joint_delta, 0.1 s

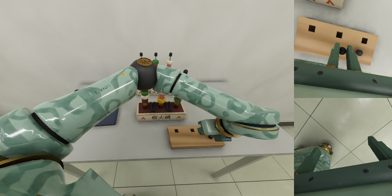R joints 19 64 -43 94 77 -71 44, 368 -434 597, 0 0 -100, 0 -100 0, 110. L joints 107 -6 -100 87 -142 115 87, 495 -58 893, 34 22 -91, 54 -84 -1, 17. Torso joints 236. Base. Head 30 42. Camera 184 41 1276, 64 37 -67, 50 -87 0

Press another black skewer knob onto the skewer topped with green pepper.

R500500500500500500501500 L554551521543532524469483 B500500500
